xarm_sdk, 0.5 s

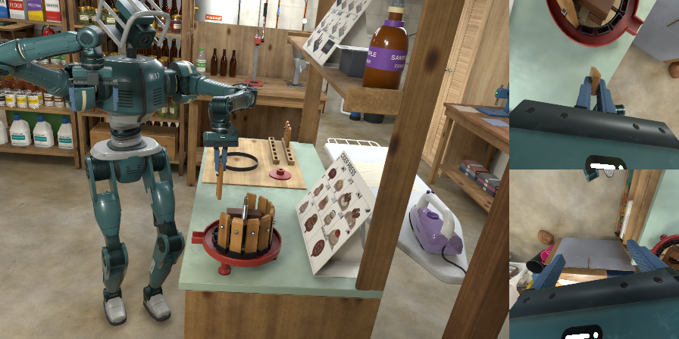R 372 -238 409, 0 0 -100, 26 97 0, 110. L 575 107 224, 23 -8 -97, -29 -96 1, 11. Base. Camera 1664 -563 798, -73 55 -41, 56 82 9
right.set_servo_cartesian([372.1, -238.4, 408.8, -179.8, 0.0, 165.0])
right.set_gripper_position(850)
left.set_servo_cartesian([574.7, 107.4, 224.2, 179.2, -14.0, -16.8])
left.set_gripper_position(86)
base.move(0.0, 0.0, 0.0)

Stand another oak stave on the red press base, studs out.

right.set_servo_cartesian([372.3, -238.8, 408.6, -179.8, -0.1, 165.0])
left.set_servo_cartesian([574.7, 106.9, 224.2, 179.2, -13.9, -16.9])
left.set_gripper_position(1)
base.move(79.1, -49.6, 0.1)
